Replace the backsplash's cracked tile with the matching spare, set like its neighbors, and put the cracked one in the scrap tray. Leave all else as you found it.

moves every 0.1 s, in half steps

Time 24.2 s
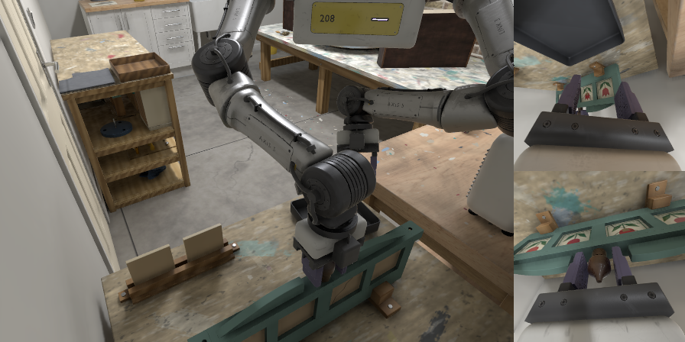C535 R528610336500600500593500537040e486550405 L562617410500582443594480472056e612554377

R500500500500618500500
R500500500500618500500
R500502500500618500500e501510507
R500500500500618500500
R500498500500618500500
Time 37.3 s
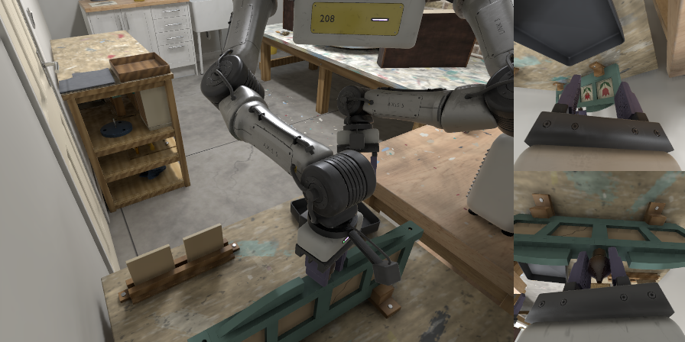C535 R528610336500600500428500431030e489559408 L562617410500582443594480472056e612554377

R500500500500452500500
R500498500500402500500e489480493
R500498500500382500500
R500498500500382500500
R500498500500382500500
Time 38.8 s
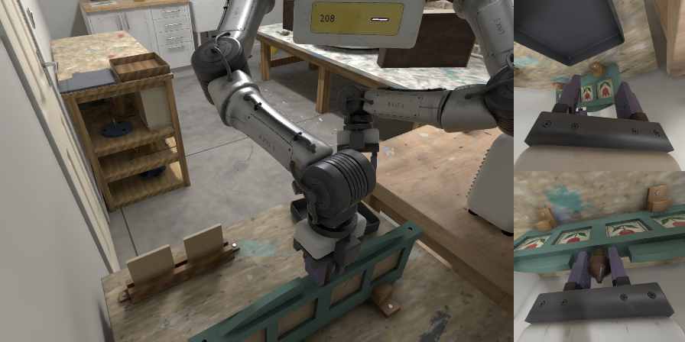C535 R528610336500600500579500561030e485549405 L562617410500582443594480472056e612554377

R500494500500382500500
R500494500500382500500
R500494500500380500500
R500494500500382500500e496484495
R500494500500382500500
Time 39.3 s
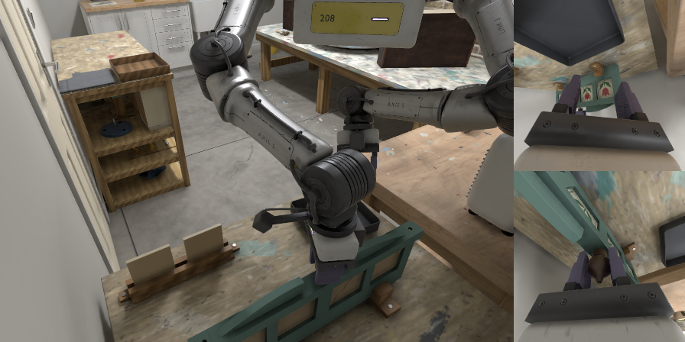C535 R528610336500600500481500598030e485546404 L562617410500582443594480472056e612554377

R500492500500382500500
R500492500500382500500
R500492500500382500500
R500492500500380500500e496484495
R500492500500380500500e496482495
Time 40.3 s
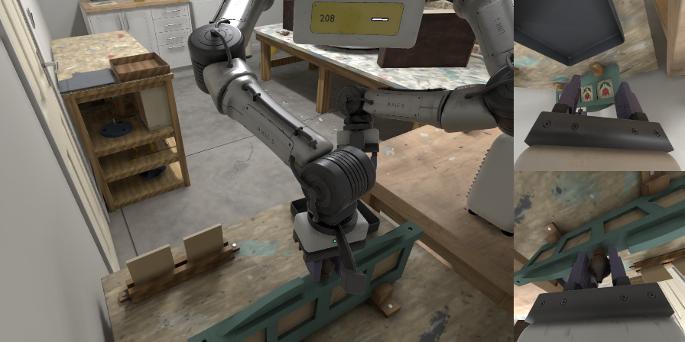C535 R527608336500600500404500473030e484543403 L561617410500582443594480472056e612554377

R498482501500504500500
R497466505500514500500
R487474518500546500500
R478494530500578500500
R473504540502598499500e448508521
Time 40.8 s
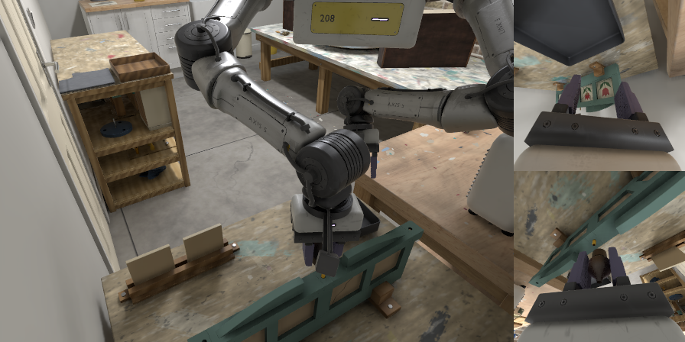C535 R525604340500600499400500506030e477541405 L561617409500582443594480472056e612554377

R471506544502608499500e446506522
R468510543500610500500e449512526
R468516543500612500500e451518529 L499500498500502500500
R469526545502612499500 L493496485504504499500e502478490
R469538545502612499500 L485492466509508498500e512462483
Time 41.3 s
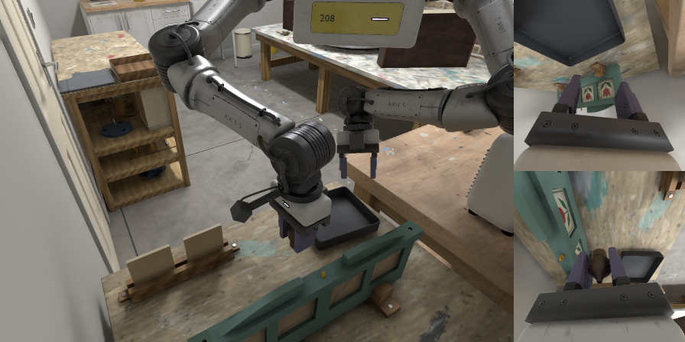C535 R517608352500600500454500589030e463545412 L561617409500583444594480470056e612552376

R468548543500612500500 L475486440515514496500e522444477
R469554545500610500500 L468482425521518494500e527432476
R471554544500610500500 L463478415523520494500e527428479
R471554541502610499500 L461478413526520494500
R475558536502612499500 L461478413526522494500
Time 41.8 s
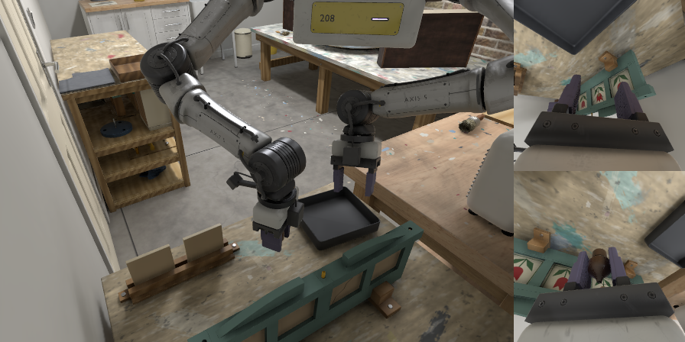C535 R508622364500600500554500584030e455557423 L552612388497592461586483452056e618535370

R481558528500612500500 L461478413523522494500
R487560518500610500500 L461476413523522494500
R489560512500610500500 L463476415525522493500e486464496
R492558509500606500500 L463478415525522493500e480474498
R493554508500598500500 L461478413523522494500e470492501
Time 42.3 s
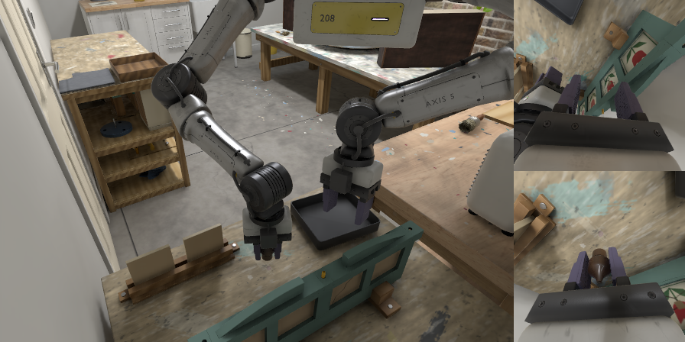C535 R505638369500600500600500497030e457570432 L541606365497599485574492433056e616525369

R495544507500572500500 L463480415521522494500e461502503
R497534505498546501500 L461486416519524495500e448512506
R497526502498524501500 L458496416513528497500e436520510
R498522501500510500500 L459504420506528498500
R502520499 L470508440502522499500
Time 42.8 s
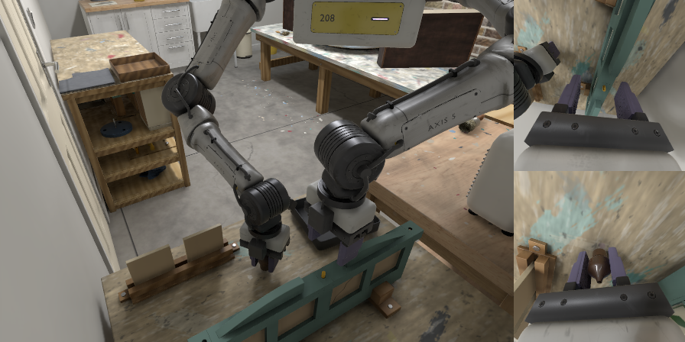C535 R504647370500600500591500458030e460576435 L530604342499600500556501417056e601529371

R500520500 L479508461499516498500
L492506481
hold
hold
L500500500500500500500
L500500500
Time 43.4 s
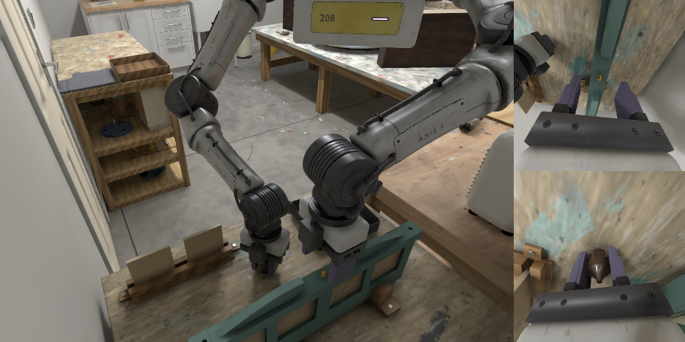C535 R504650370500600500591500458030e461577435 L528605337500600500550500413056e596531373

hold
R500500500500500500526
hold
hold
hold
hold
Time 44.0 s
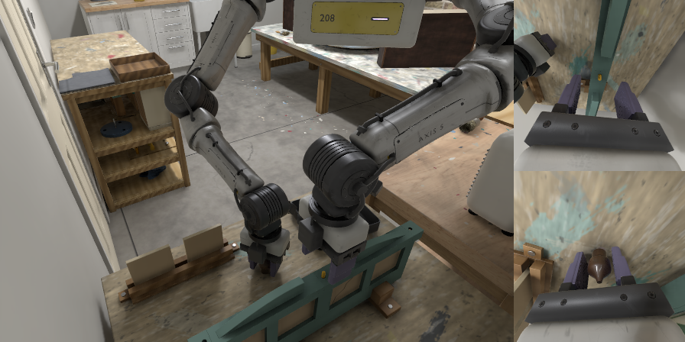C535 R504650370500600500591500458043e461577435 L528605337500600500550500413056e596531373

hold
hold
hold
R500498500 L500502500
R500486500 L499516498
R500472500 L499534498
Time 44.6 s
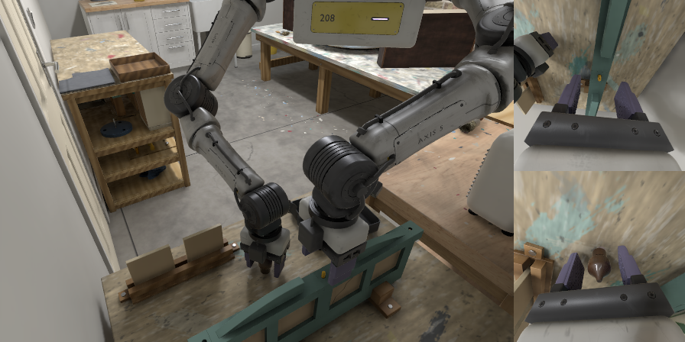C535 R504649370500600500591500458056e461577435 L528606336500600500550500413056e595532374

R500454500 L498544501
R500444500e477476493 L498546501
R500452500 L500544500
R497468500 L502536499
R500484500 L501520502
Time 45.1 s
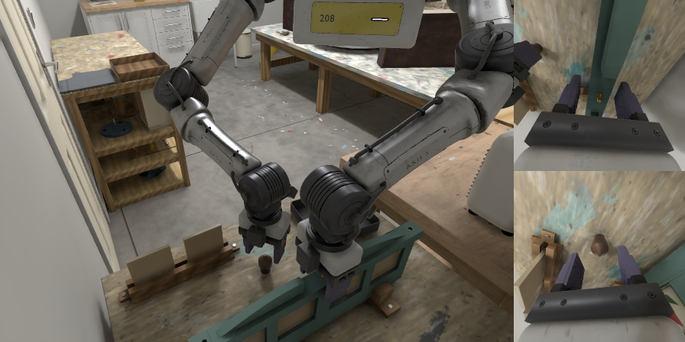C535 R503637370500600500591500458056e456572434 L527618336500600500550500413056e592540376

R503494500
L499500498
L499500498500500500460
L500500500500500500460
L501500502500500500460
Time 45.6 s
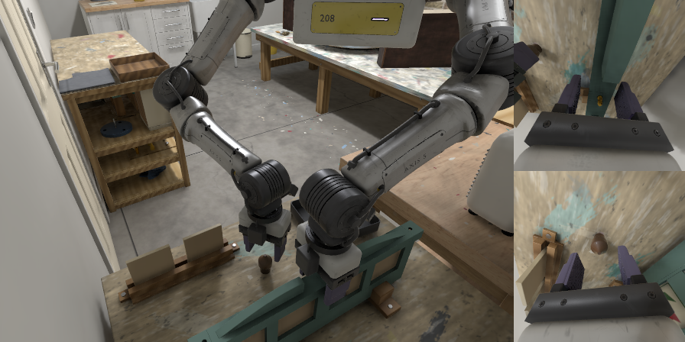C535 R504636370500600500591500458056e456572434 L527618337500600500550500413056e591541377

hold
hold
L499500498500500500460
L499500498500500500463
L500500500
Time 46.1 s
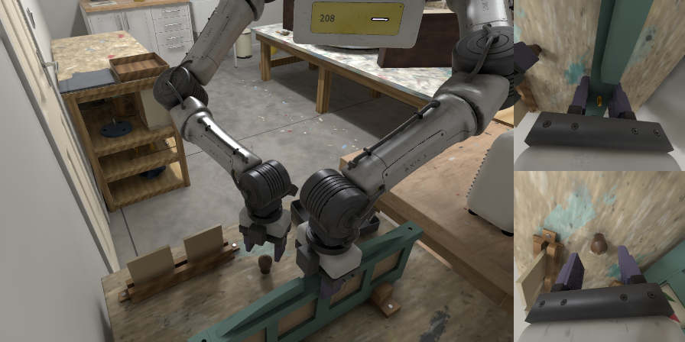C535 R504636370500600500591500458056e456572434 L527618336500600500550500413032e591541377

hold
hold
L500480500
L500460500e511468488
L500446500
R499500498 L502444503500498500500
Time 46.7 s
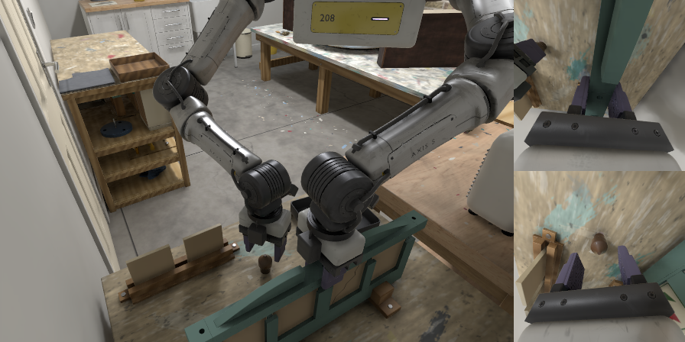C535 R504636370500600500591500458056e456572434 L528610337500600500550500413032e594536375

L517456522500486500500
L535474547500472500500
L552488568500460500500e582468481
L563494582500452500500e584468484
L567496587503450500500e581472489
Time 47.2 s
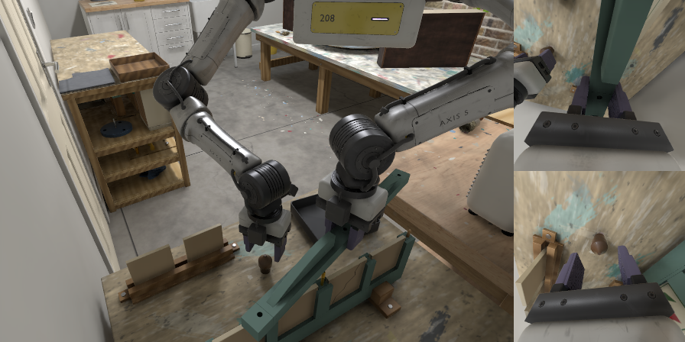C535 R504636370500600500591500458056e456572434 L540604353500600499576499435032e611527370

R502498499500502500476 L566496588503450500500
R509486493500510500500 L566498588502448499500
R520470484500520500500 L566496588502448499500
R539450472500532500500 L567496587502448499500e562494504
R552436463500540500500 L568496589503448500500e562496507
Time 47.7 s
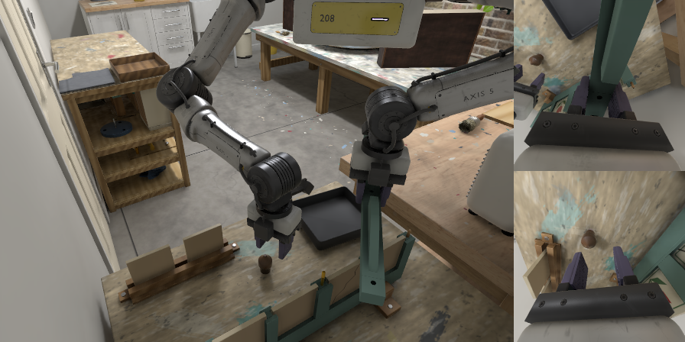C535 R510628366500600500581500441039e459571431 L558604377500600499598500478032e630523369

R564430459500542500500 L567498590501448502500
R570434459500540500500 L566498588500448500500
R574440458500538500500 L567498590502450499500
R576448454500534500500 L566496588503450500500e554518516
R576464444500526500500 L565496584503450500500
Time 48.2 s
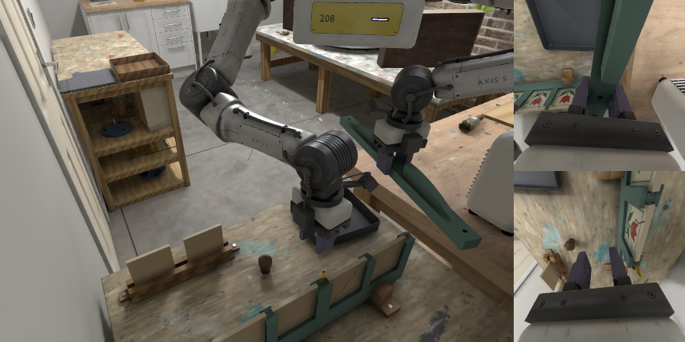C535 R529612354500600500556500417032e475568418 L576603401499600500596501527032e646527373

R571482438500518500500e587470451 L560496578502454499500
R554494446500510500500 L546498561500464500500
R533500461498504501500 L528498542500476500500
R512504480 L512500521502488499500
hold
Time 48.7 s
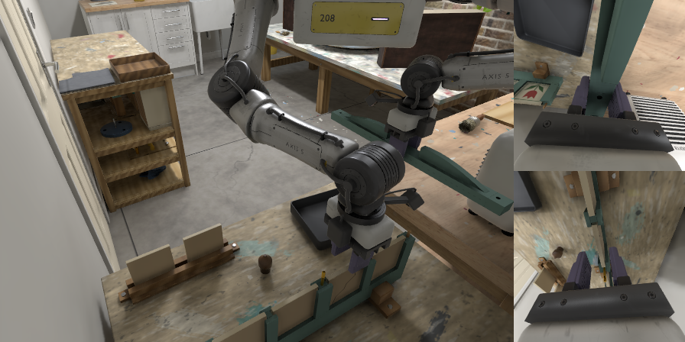C535 R540611344500600500550500413032e492562410 L585602413500600500587500550032e654533376

R499500498 L500500500
hold
R500502500500500500497
R500514500
R500530500
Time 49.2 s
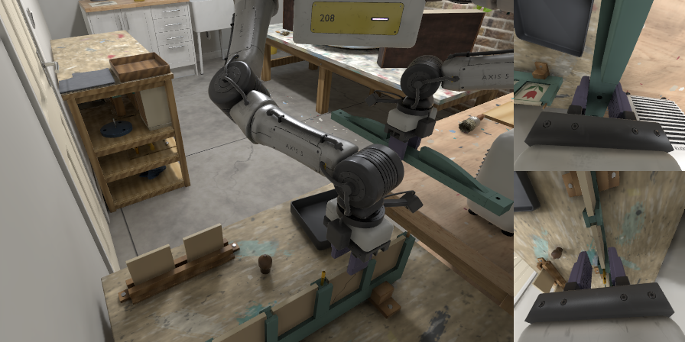C535 R540613343500600500550500413029e492562410 L585603413500600500587500550032e654533377

R500540500
R500546500
R500542500
R500532500
R500516500
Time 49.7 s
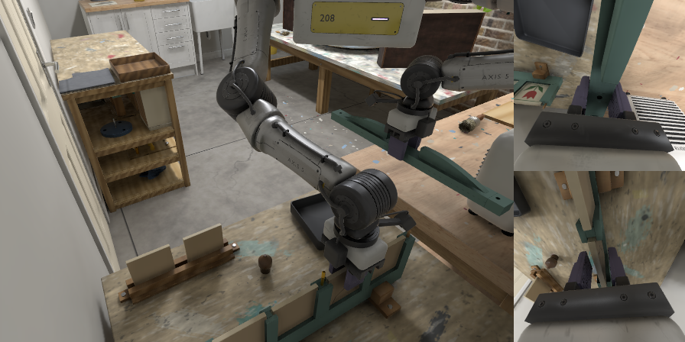C535 R540623343500600500550500413029e496566411 L585603413500600500587500550032e654533376

hold
R499500498
R499500498500500500471
hold
hold
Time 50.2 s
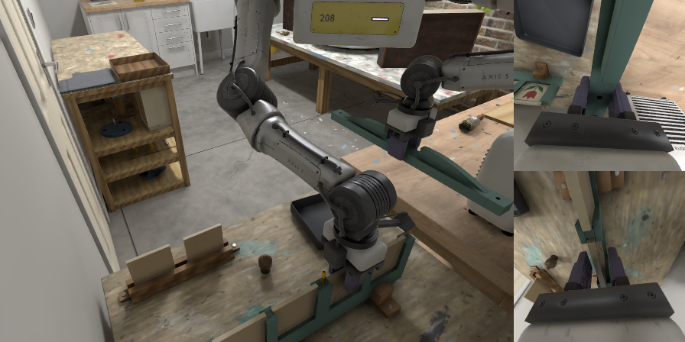C535 R540623343500600500550500413028e496566411 L585603413500600500587500550032e654533376

hold
hold
hold
hold
hold
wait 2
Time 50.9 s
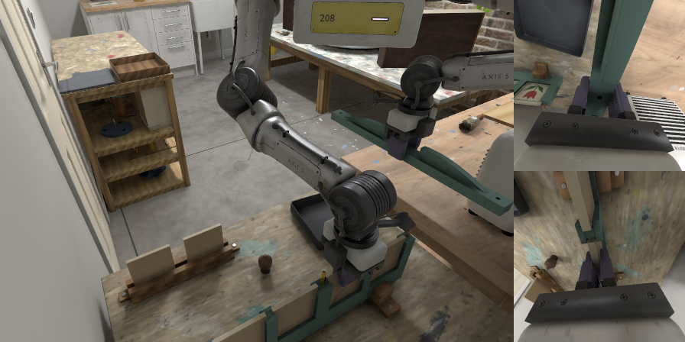C535 R540623343500600500550500413007e496566411 L585603413500600500587500550032e654533376

R500480500
R500460500
R500442500
R500436500
R499432498e480474488
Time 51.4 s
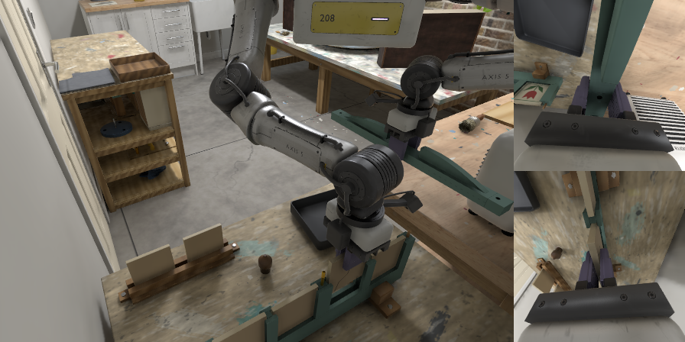C535 R540611343500600500550500413007e493563410 L585603413500600500587500550032e654533377

R498436501e480474488
R495446517e472486500
R490460539500500497500
R484484569501494494500
R484508589498486491500
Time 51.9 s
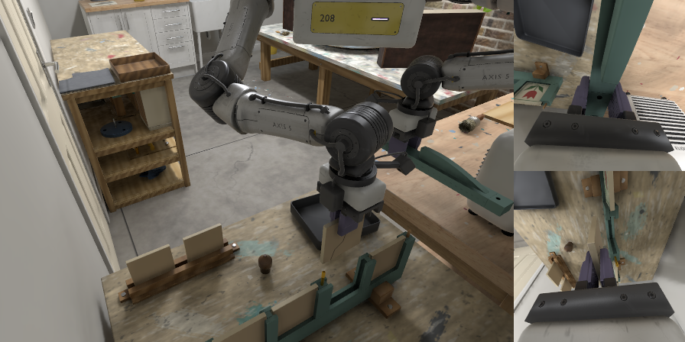C535 R537601354503600499553497415007e482562412 L585603412500600500587500550032e654533377

R499524585493472482500 L500498500
R515534573492460473500
R523538564492456471500
R523538561491456469500e460534550
R523536561491456469500
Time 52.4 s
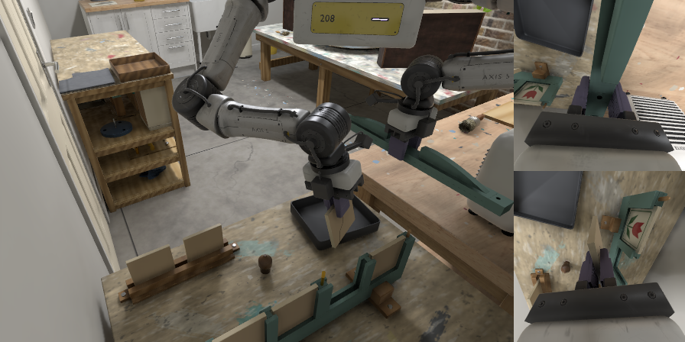C535 R542610373528596496577475441007e468574427 L585602412500600500587500550032e654533376

R522536562491454469500
R523536561489454470500
R523536561489456470500
R522536562491456469500
R520534563491456469500
